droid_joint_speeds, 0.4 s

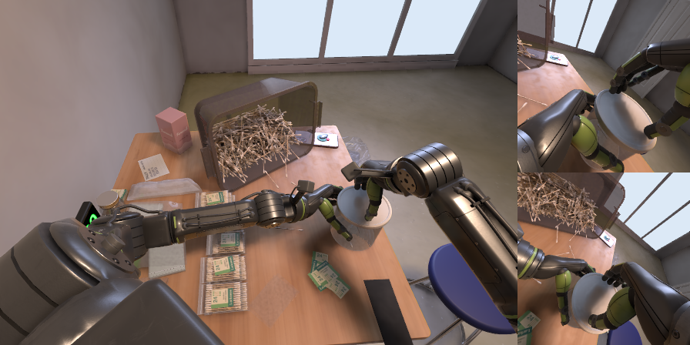R joints 62 0 -63 77 38 -74 28, 533 128 128, 0 0 -100, 79 61 0, 71, tips 15 4 124, 21 90 125, 4 90 125, -13 91 121, -28 92 108. L joints 16 43 -38 100 22 -18 97, 537 143 60, 34 -83 -43, -93 -38 0, 96, tips 15 22 118, 21 -103 125, 4 -99 125, -12 -98 121, -28 -98 106. Torso joints 221. Camera 84 55 602, 54 46 -71, 65 -76 0

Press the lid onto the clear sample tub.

[-0.02, 0.00, -0.01, -0.01, -0.01, 0.02, 0.00, 0.25, 0.000, 0.000, 0.000, 0.000, 0.000, 0.000, 0.000, 0.000, 0.000, 0.000, 0.000, 0.000, 0.000, 0.000, 0.000, 0.00, 0.00, 0.00, 0.00, 0.00, 0.00, 0.00, 0.04, 0.000, 0.000, 0.000, 0.000, 0.000, 0.000, 0.000, 0.000, 0.000, 0.000, 0.000, 0.000, 0.000, 0.000, 0.000, 0.000]
